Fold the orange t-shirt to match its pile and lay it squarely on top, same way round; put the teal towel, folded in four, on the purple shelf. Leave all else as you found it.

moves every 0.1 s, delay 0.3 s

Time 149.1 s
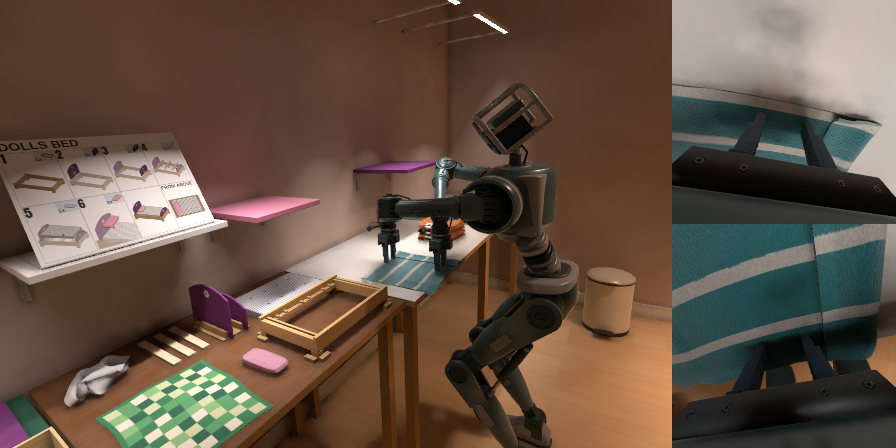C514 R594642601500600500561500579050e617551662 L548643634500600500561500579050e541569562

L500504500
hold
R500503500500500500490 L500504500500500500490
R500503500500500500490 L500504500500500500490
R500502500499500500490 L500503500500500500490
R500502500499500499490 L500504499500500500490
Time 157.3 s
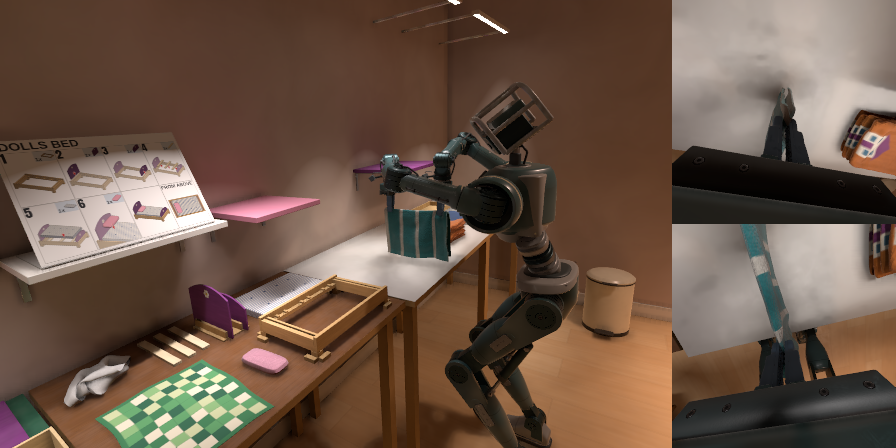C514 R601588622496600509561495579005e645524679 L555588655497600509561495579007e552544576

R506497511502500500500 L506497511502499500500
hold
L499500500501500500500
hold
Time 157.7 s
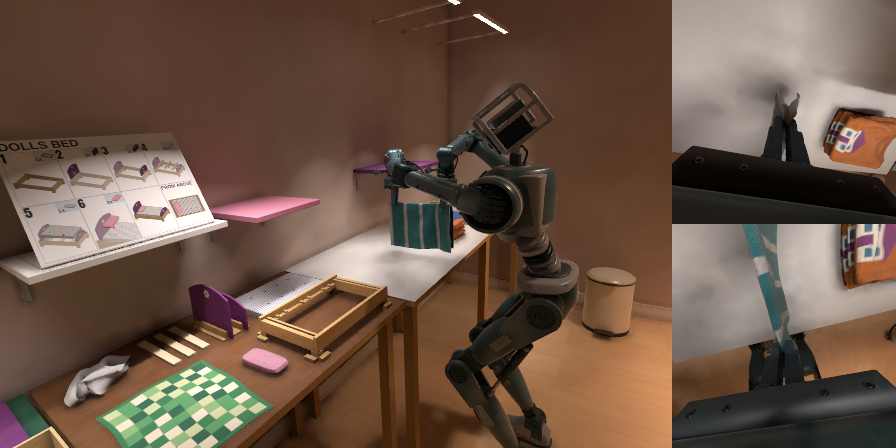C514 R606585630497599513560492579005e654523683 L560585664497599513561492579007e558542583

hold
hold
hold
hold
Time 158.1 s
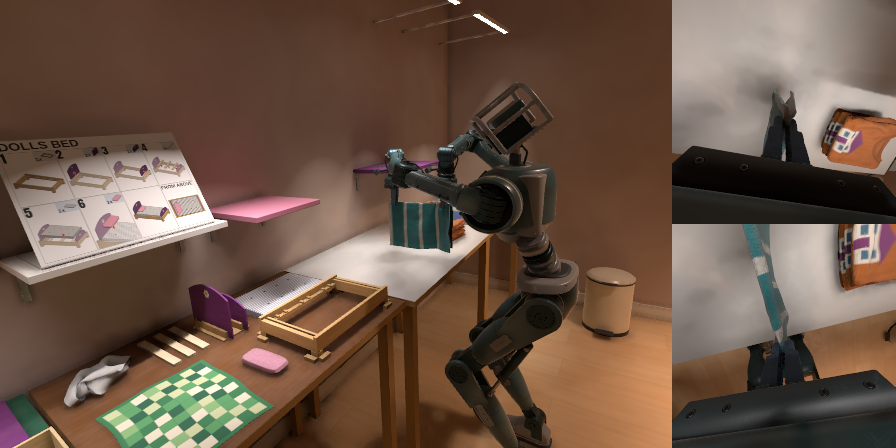C514 R606585630497599513560491579005e653523682 L560585664497599513561491579007e558542583

R500500499
hold
hold
hold
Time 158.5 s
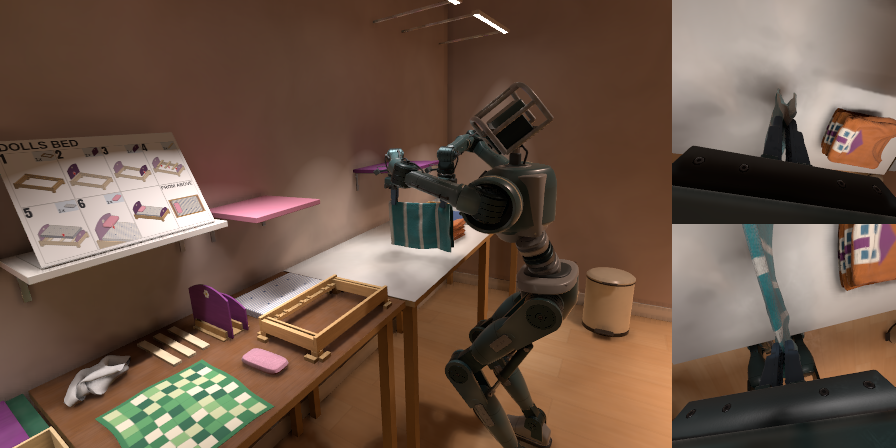C514 R606585630497599513560491579005e653523682 L560585664497599513561491579007e558542583

hold
hold
hold
hold
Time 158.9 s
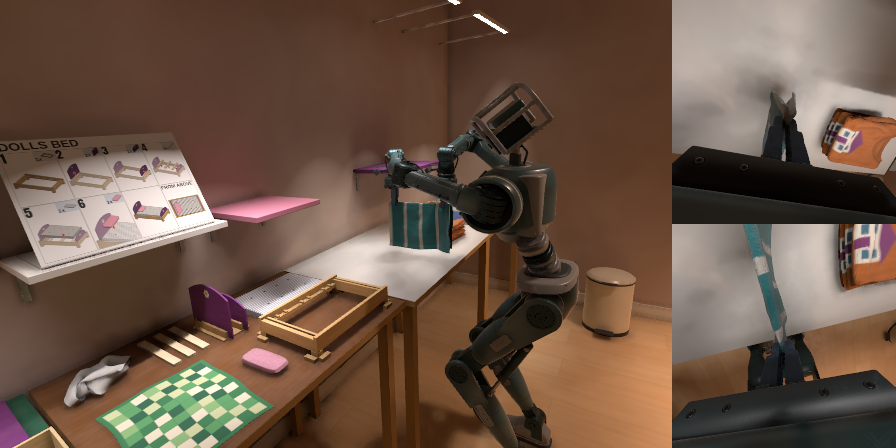C514 R606585630497599513560491579005e653523682 L560585664497599513561491579007e558542583

hold
hold
hold
hold
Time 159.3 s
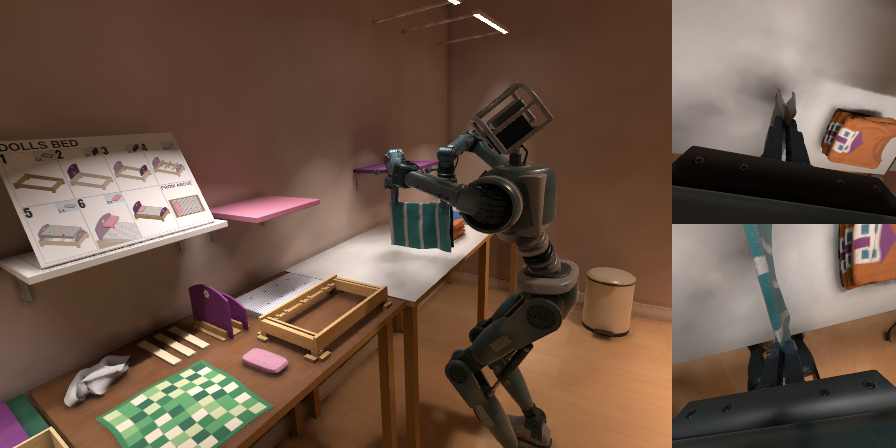C514 R606585630497599513560491579005e653523682 L560585664497599513561491579007e558542583

hold
hold
hold
hold
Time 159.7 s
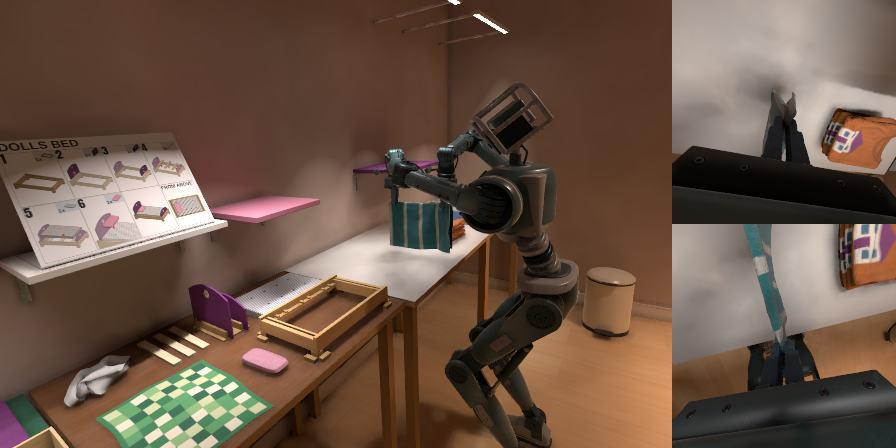C514 R606585630497599513560491579005e653523682 L560585664497599513561491579007e558542583

hold
hold
hold
hold
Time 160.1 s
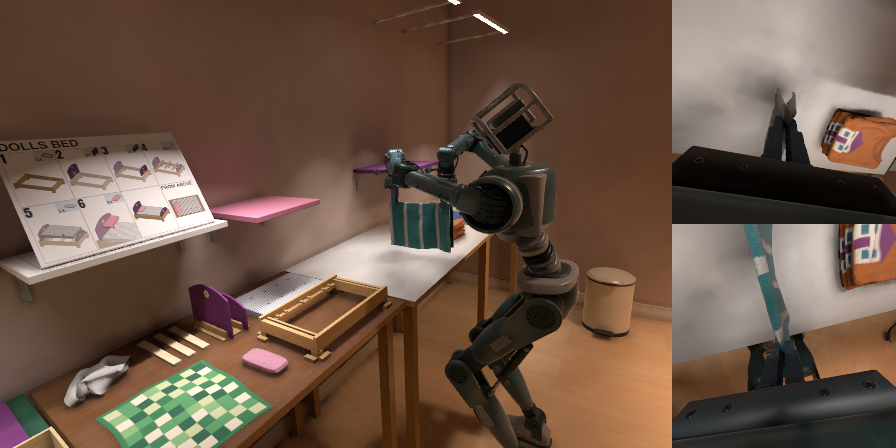C514 R606585630497599513560491579005e653523682 L560585664497599513561491579007e558542583

hold
hold
hold
hold
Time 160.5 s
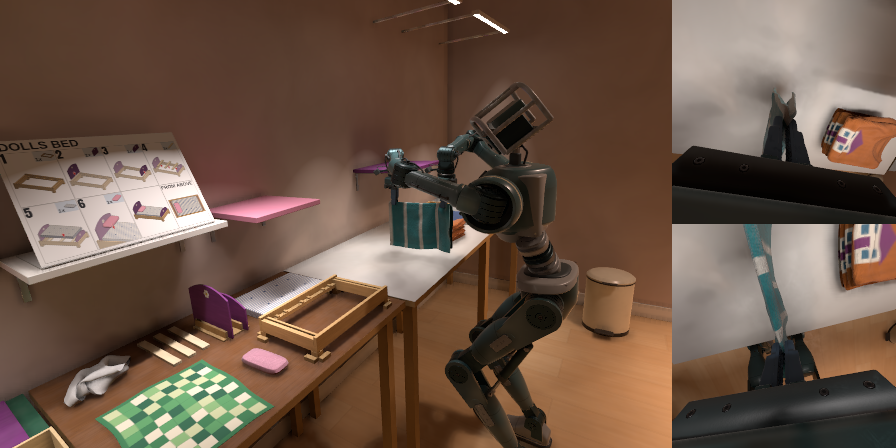C514 R606585630497599513560491579005e653523682 L560585664497599513561491579007e558542583

hold
hold
hold
hold
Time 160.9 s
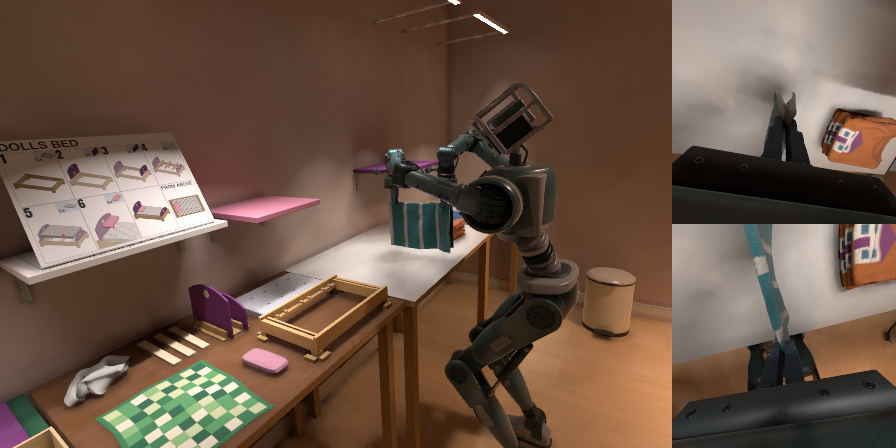C514 R606585630497599513560491579005e653523682 L560585664497599513561491579007e558542583

hold
hold
hold
hold
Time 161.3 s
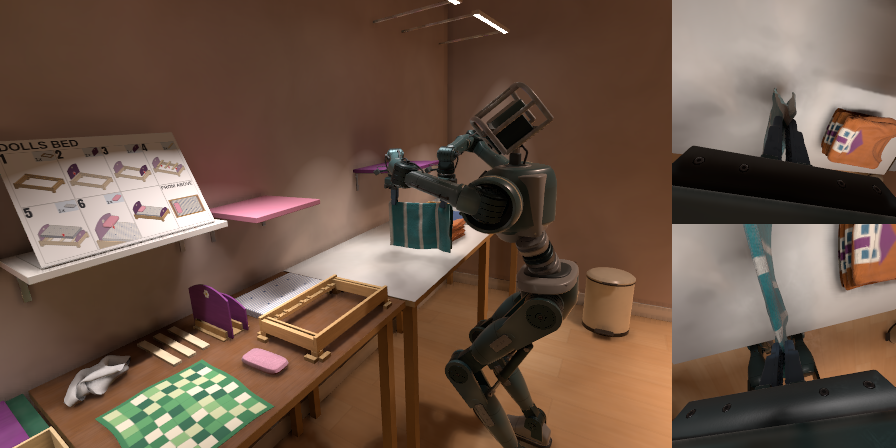C514 R606585630497599513560491579005e653523682 L560585664497599513561491579007e558542583

hold
hold
hold
hold
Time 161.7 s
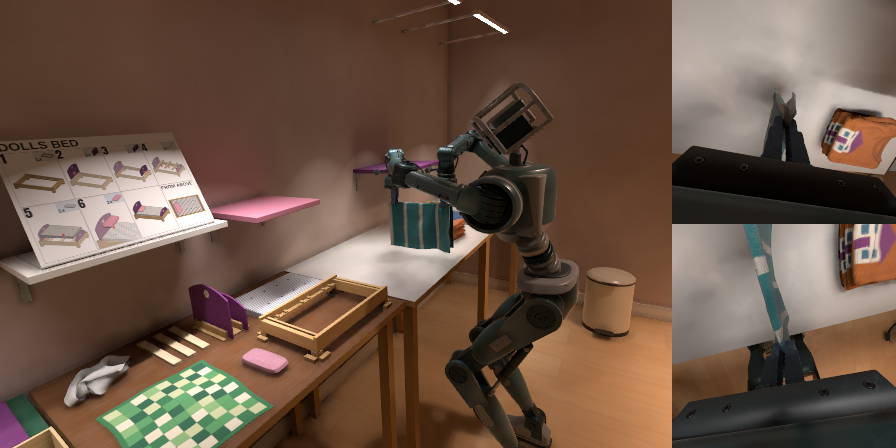C514 R606585630497599513560491579005e653523682 L560585664497599513561491579007e558542583

hold
R501501501 L501500501
R504503505 L504503505
R507506511 L507506511501500500500
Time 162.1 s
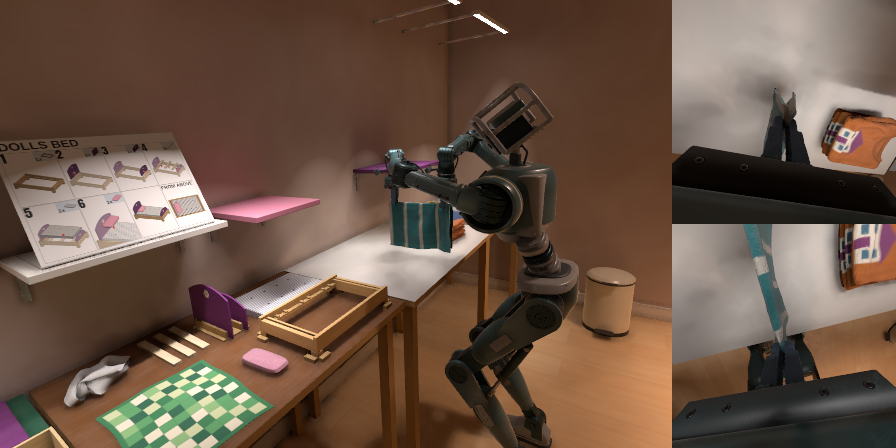C514 R606585630497599513560491579005e653523682 L560585664497599513561491579007e558542583

R509511514501500500500 L509511515
R509515514502500500500 L509515515502500500500
R505517509502500499500 L504518509502500500500
R500518502502500498500 L499518501502500499500
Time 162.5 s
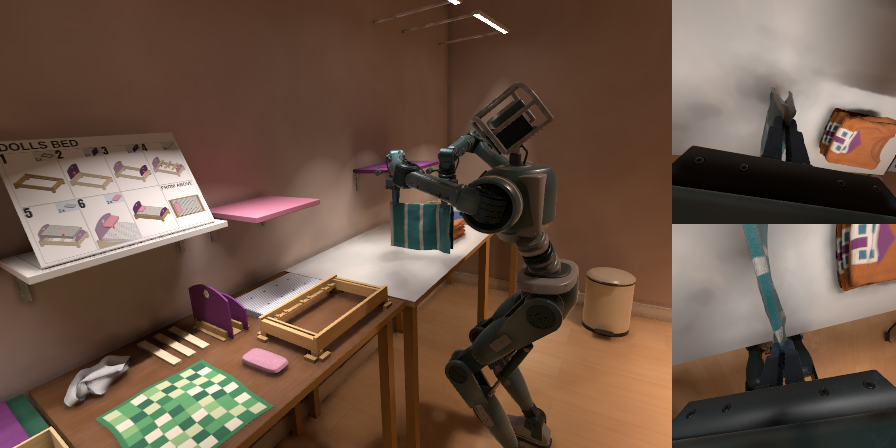C514 R608587634497599514560491579005e656525685 L563587668497599514561491579007e560544586

R494519494502500498500 L493519494502500498500
R490520489502500498500 L490520489502500497500
R489518487502500498500e475501486 L488519487502500497500e484508483
R488516486502500498500e475501485 L488516486502500498500
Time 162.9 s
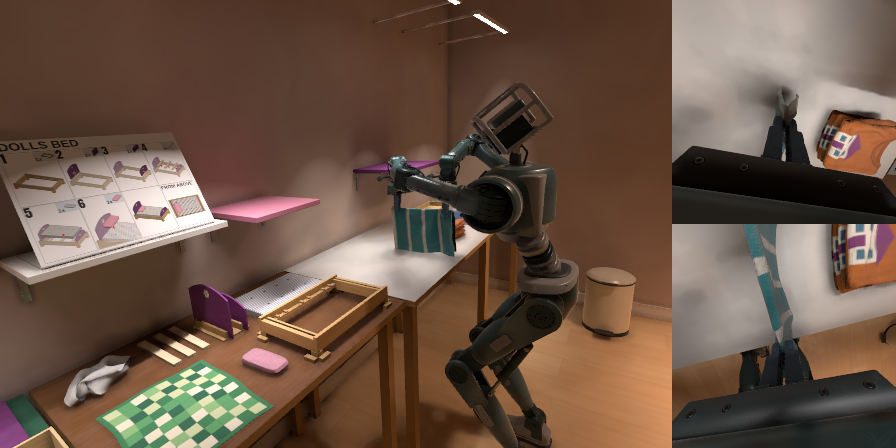C514 R609595635499599516560488579005e654528686 L563595669498599517561488579007e558548585

R488514485501500498500e476502485 L488513485502500498500
R487513484501500498500 L487513484502500498500
R487513484502500498500 L486513484502500498500
R487513484502500498500 L487513484501500498500
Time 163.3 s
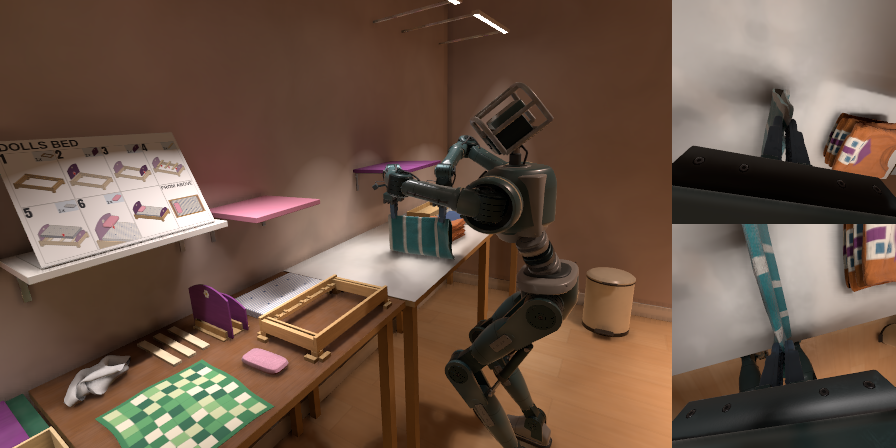C514 R604602630502598519560484578005e643529680 L558602663502598519560484578007e551551578

R487513484502500498500 L488513484502500497500
R488513485502500498500 L488513485502500497500
R488514485502501497500 L487514485502500497500
R488515486502501497500 L488515486502500497500
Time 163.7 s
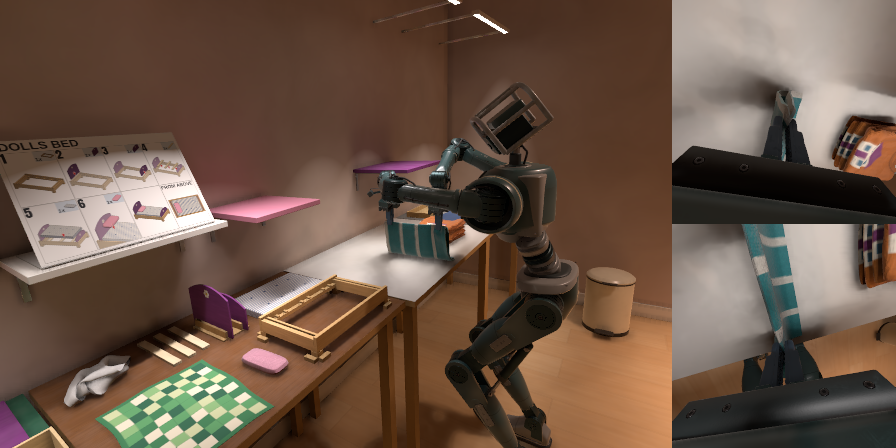C514 R598607623505598521559480578005e633531672 L552607657505598521560480578007e546555570

R489516486502500497500 L489516486502500497500
R489515486503500498500 L489516486503501497500
R490516486503500497500 L489516486503501497500
R490516487502500497500 L489516486503500497500
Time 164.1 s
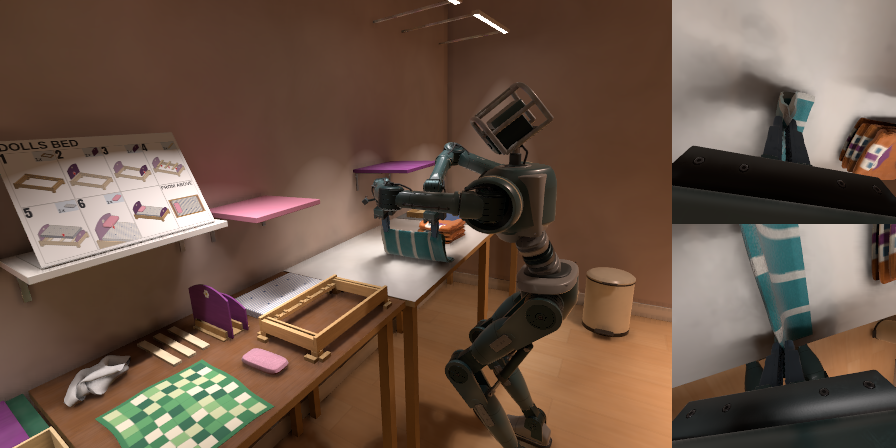C514 R593614617510597524559475577005e624536665 L547614651509597524559475577007e542560562

R490517487502500497500 L490516487502500497500
R489516487503500497500 L490516487502500497500e495507484
R490517487503500497500e487511477 L490517487503500497500
R490517486502500498500 L490517487503500497500
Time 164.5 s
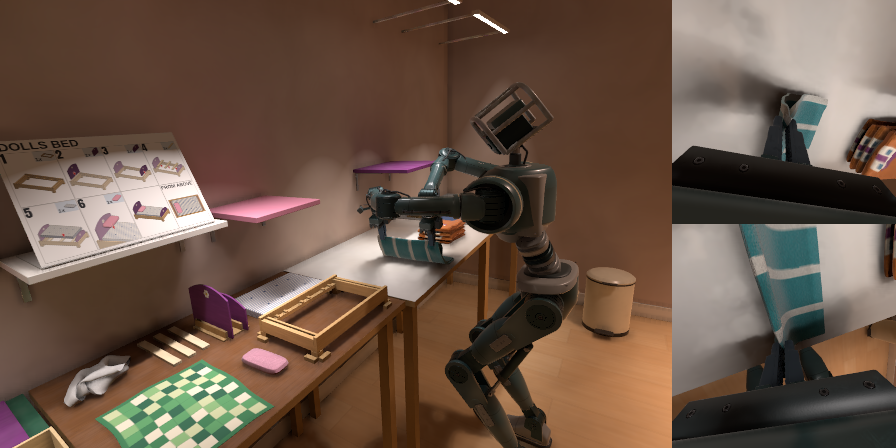C514 R589619612513595527558470576005e618539658 L543620646513595527558470576007e539564556

R490517486502501498500 L490517487502501497500
R490518487502501498500 L490518487502501497500
R490517488502500498500e490522482 L490517487503500497500
R490517487502500498500e491527484 L491517487503500497500
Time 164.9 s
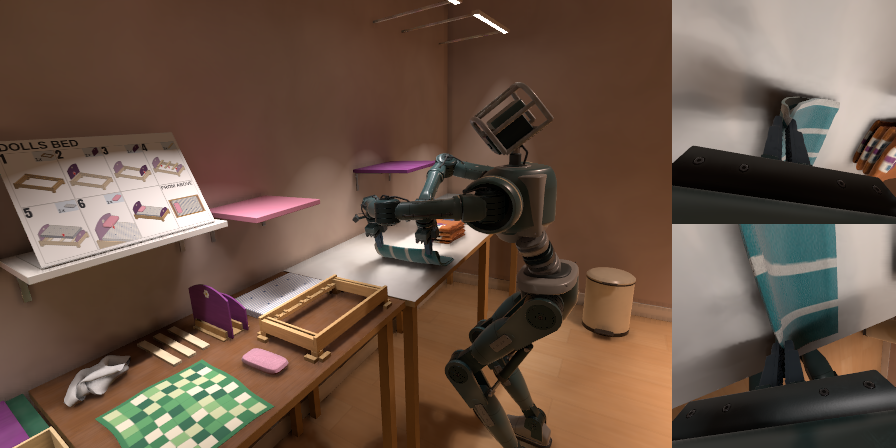C514 R584627606518593531557464574005e611546647 L538628640518594531557465574007e537569549

R490517486502500498500e492532484 L490517486502500498500
R491517486e495540489 L490517487e499506492
R492514488501499499500e498543495 L492514489e500507492
R494510492e500538496 L494509492
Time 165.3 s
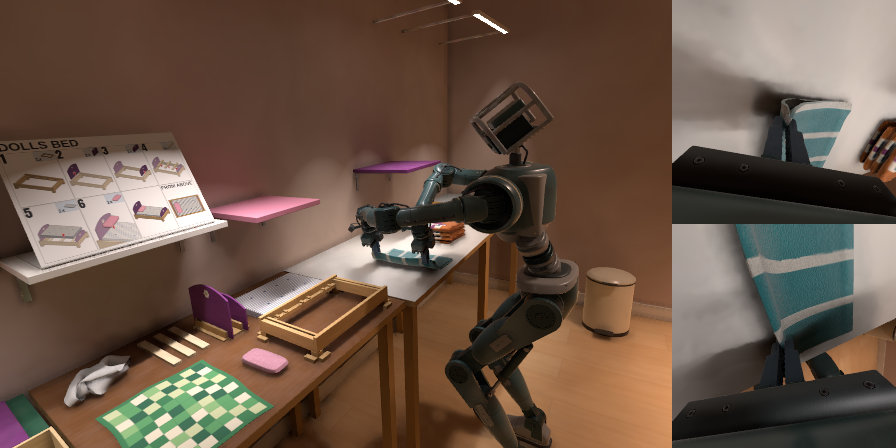C514 R580635600522592534556460573005e608557640 L534635634521592534556460573007e537574543

R497506496e501523498 L497506495
hold
L500500500500500499500
L500499501
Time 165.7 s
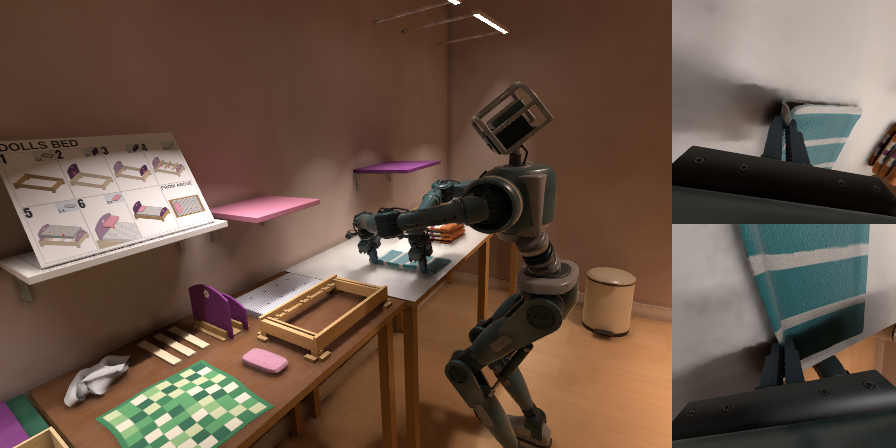C514 R577639597522591534555459573005e607572638 L531639631521591534556460573007e537576540

hold
hold
hold
R499499499499501501530 L499500499499500501529
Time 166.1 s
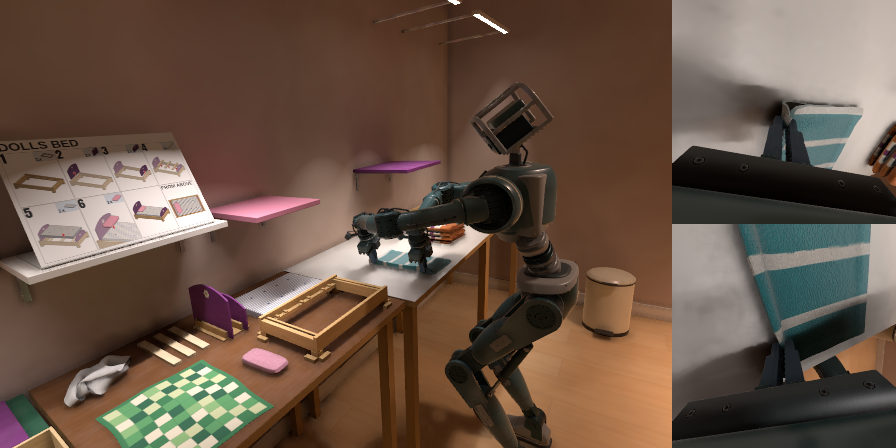C514 R577639597522591534555459573005e607572638 L532639631522591534555459573007e537576540

R498499498497501503500 L498499497497500503500
R497498496494500504500 L497498496495500504500
R497497495493500505500 L497496495493500505500
R496493495492500506500 L496493495492500506500
R496489495492500506500 L496489495492500506500
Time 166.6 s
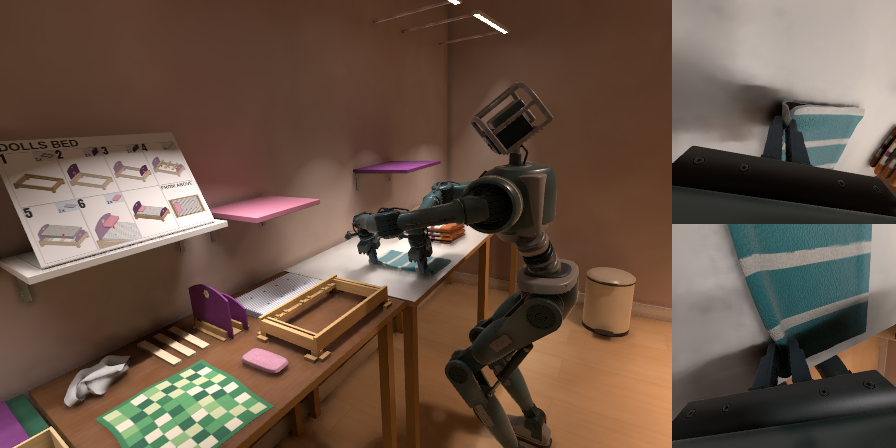C514 R577639596520593532557463574025e607572640 L531639630520593532556463574007e537575541

R497481497492500506500 L498482497492500506500
R499477499493500505500 L499477499493500505500
R500483500495500503500 L500482500496500504500
L500493500
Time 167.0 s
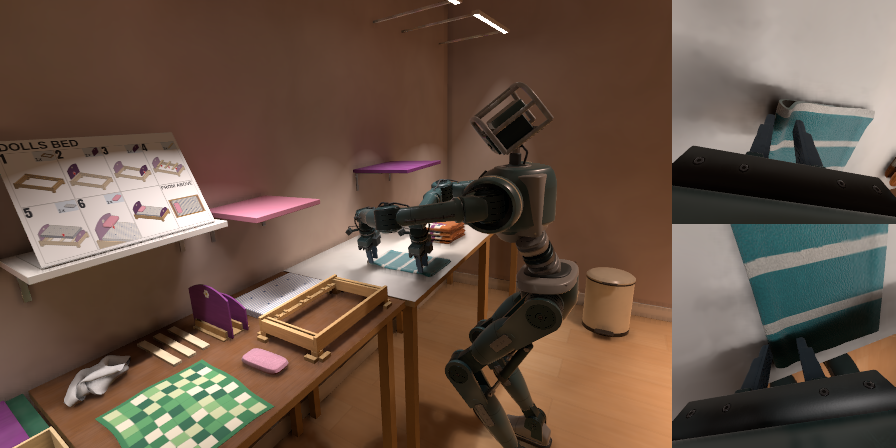C514 R575635594512597521559476577035e609569646 L529636628512597521559476577036e537570544

R500500500500500500500 L500500500499500500500
hold
hold
hold
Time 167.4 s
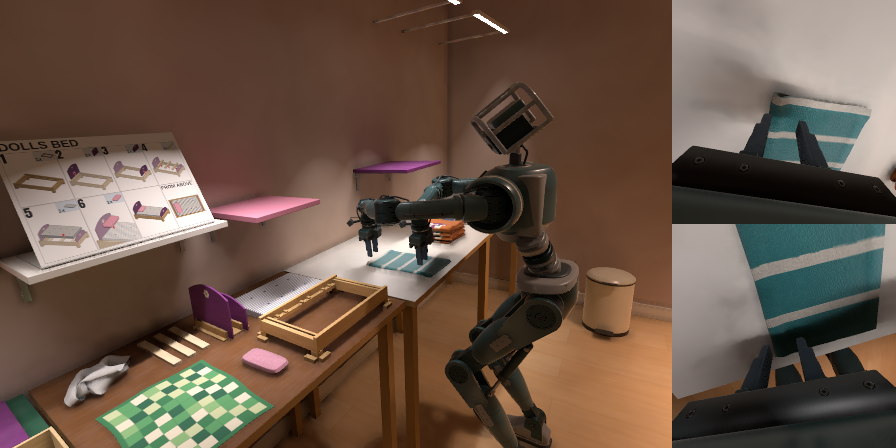C514 R575630594508598515560483578035e610567649 L529630628507598516560483578036e537567545

hold
R505497506499504501520 L500497498500504500520
R511494514499508502500 L500494496500508501500
R516490524498512502500 L500490494500512502500
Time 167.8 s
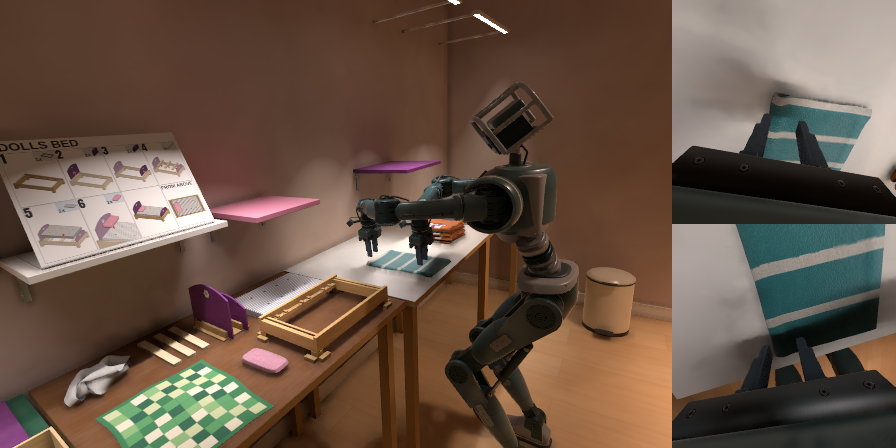C514 R575630594508598516560483578035e610567649 L529630628508598516560483578036e537567546

R520488530496516503500 L501488493501516502500
R520488533496518503500 L502488493501518502500
R519489532496518503500 L503489493500518502500
R517491529496518503500 L504491493500517502500
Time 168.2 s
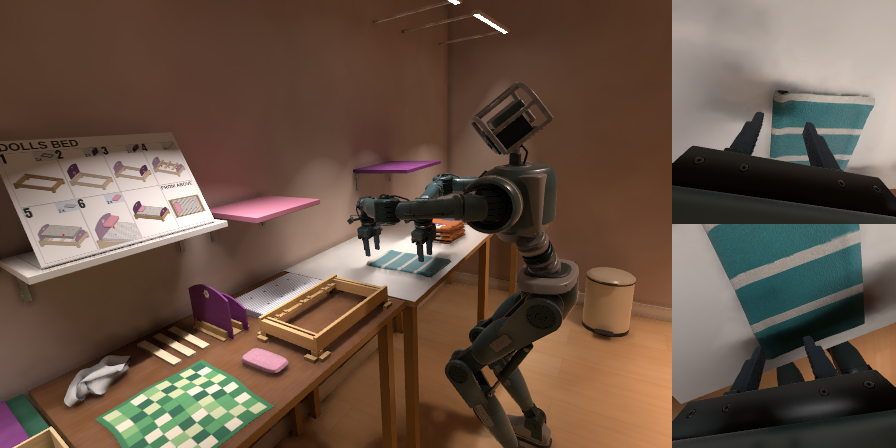C514 R581626603506599511572488568055e615566662 L530626626508599515572484568056e536565544

R514492528496518503500e515500520 L505492493500517502500e500493496
R511494525497517503500 L506494493500517502500
R509496522496517503500 L506496494500518502500
R506499519496518502500 L507498494500518502500
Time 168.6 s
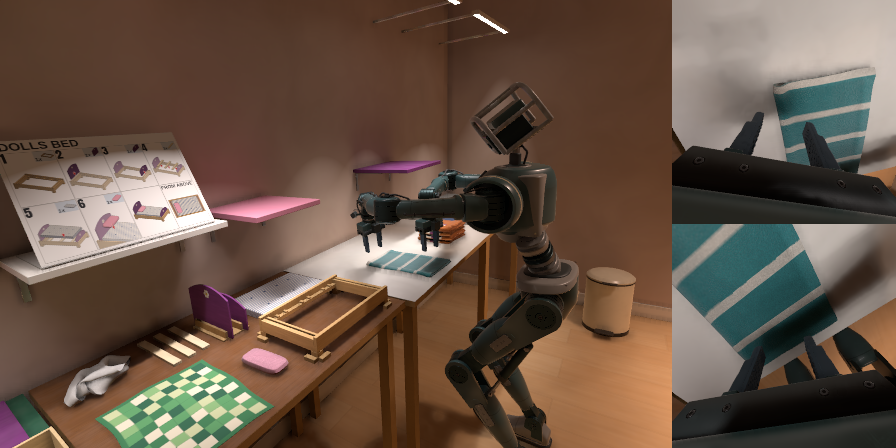C514 R588622615503600505588495547055e626565677 L531622623508599513587486547056e536563541

R503500517497518501500 L507499494500518502500
R501500516498518501500 L509501494500518502500
R499501516498518500500 L510502495501518502500
R498502517498518500500 L511502495501518502500
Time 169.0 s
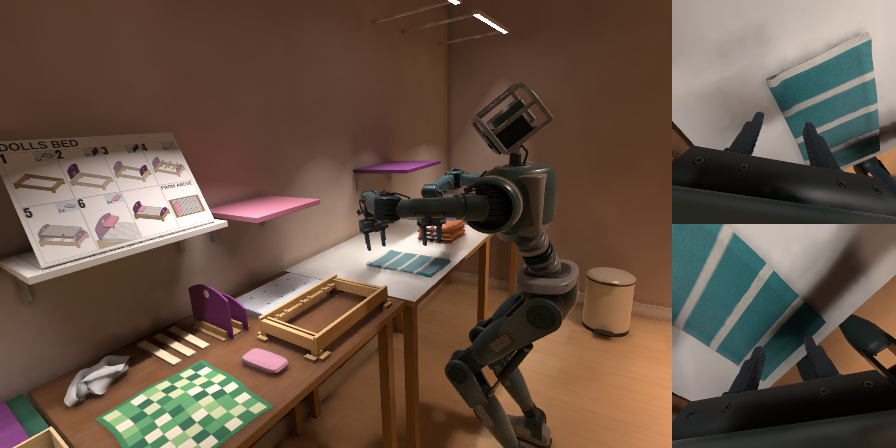C514 R591621624500600499597500524055e635566685 L534621620508599511597490523056e536563539

R497503517499518500500 L512502495501518502500
R496503517499518500500 L514503496501518502500e500498498
R494504517498518500500 L514504497501518502500
R492505517498518500500 L515505496501518502500
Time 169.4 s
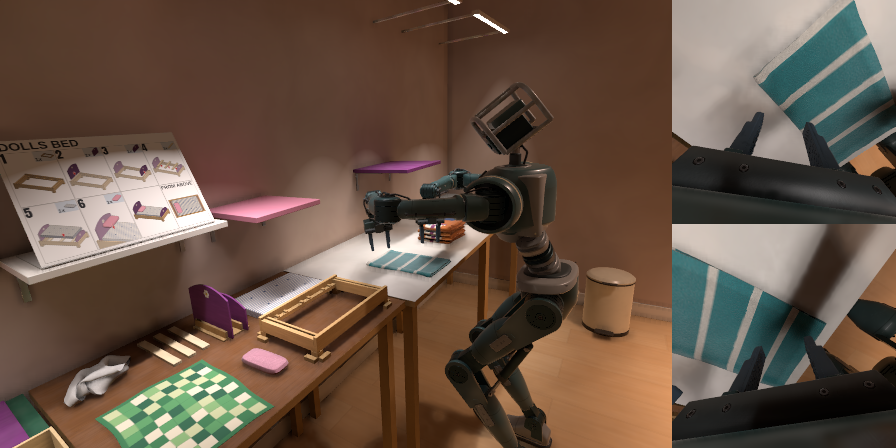C514 R591622631499600496600501498055e641567689 L538622618508599510600493497056e536563537

R491506516498518500500 L516506496500518501500
R490508516498519501500 L517507497500518501500
R489509516498519501500 L518509497501518502500
R487510515498518500500 L520510497501518502500
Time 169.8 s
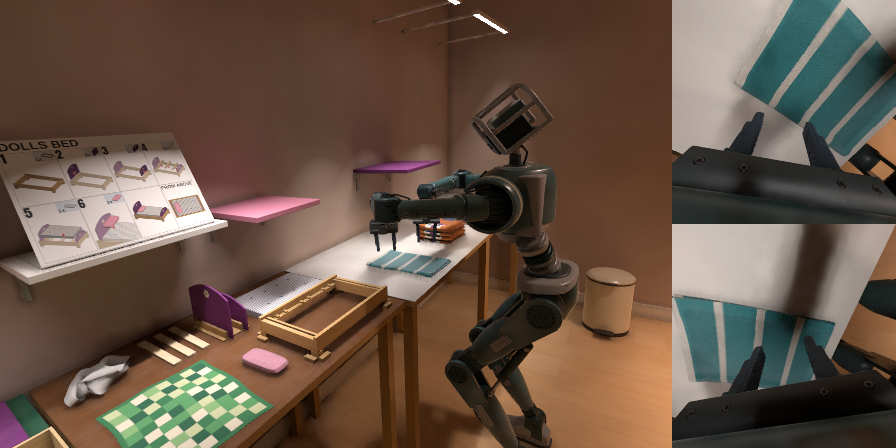C514 R588624638498600494596501472055e645568692 L545624616507599509596496471056e536564537

R486511514499517500500 L520510497501517502500
R487510512499514501500 L517509499501514502500
R491507508499510501500 L512508499501510501500
R495504504500506500500 L506504499500506500500
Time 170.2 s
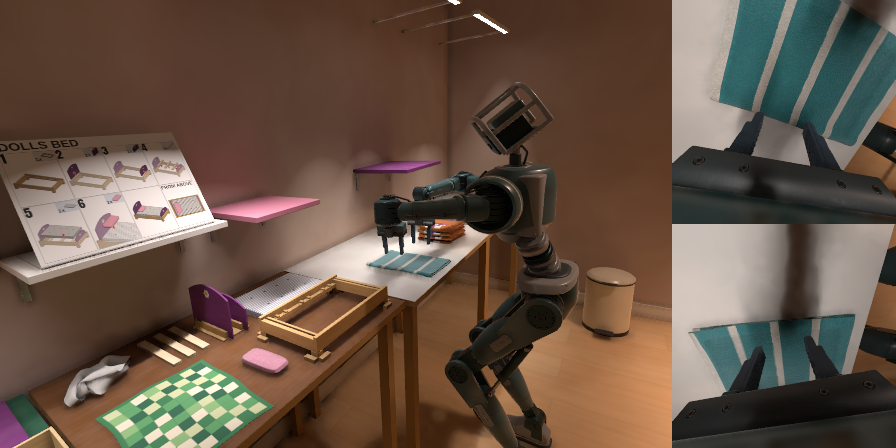C514 R583628644495600492585500447055e646571692 L553628615507599508585499447056e536566537

R498501501500502500500
hold
L500500501
R500501500
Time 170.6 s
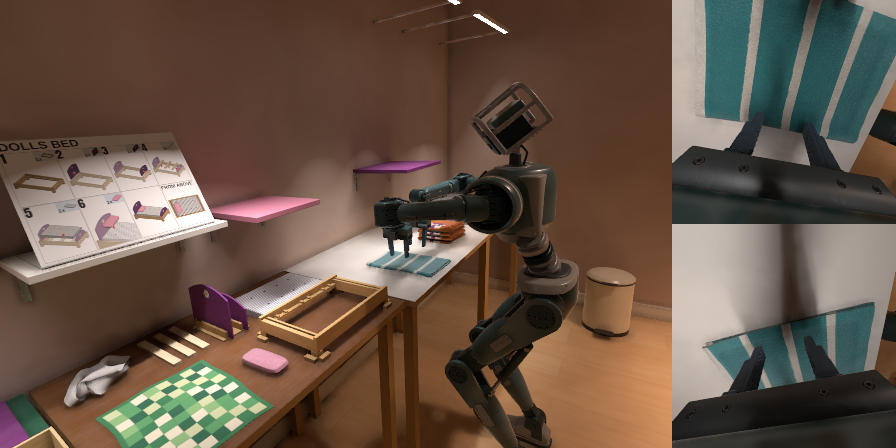C514 R580630646494599492579500439055e646572692 L556630615507599508579500439056e536567537

R500503499 L500503499
R499507498 L500507498e500500499
R498511496 L499512497e500502498
R498515496 L499515497e500504498
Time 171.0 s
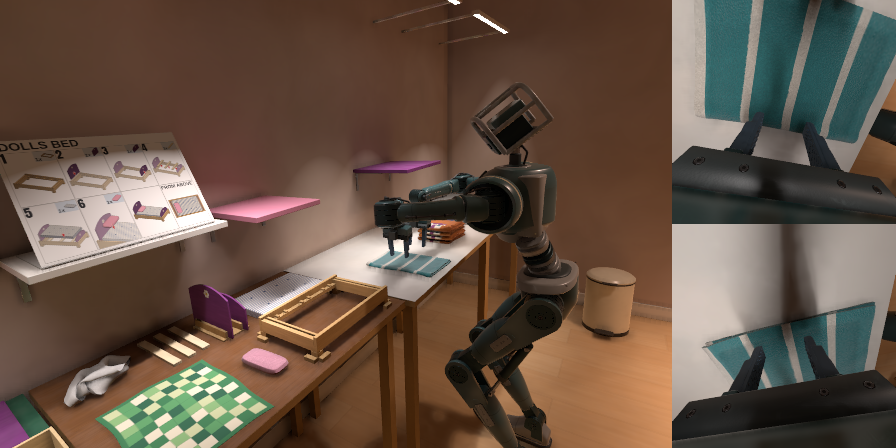C514 R580630646494599492579500439055e646573692 L556630615507599508579500439056e536567538

R499516497 L499516497
R500516498 L499516498
R500516499 L499516499
R500516500 L500516500
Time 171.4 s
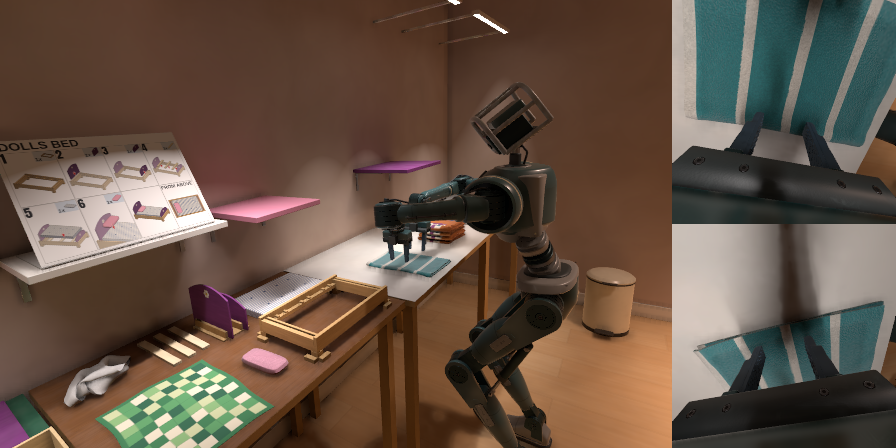C514 R579636645494599492579500439055e645575691 L556636614507599508579500439056e536568537

R500512500 L501513500
R500509500 L500510500
hold
hold
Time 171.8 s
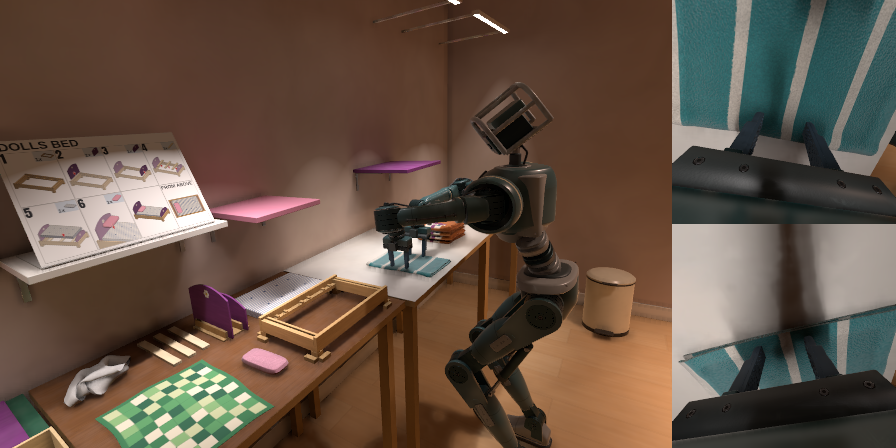C514 R579642645494599492579500439055e645578691 L555642614507599508579500439056e536571537

R500505500500500499490 L500504500500500500490
R500505500500500499490 L500504499500500500490
R500505500500500500490 L500504499499500500490
R501504500500500500490 L500504499499500499490
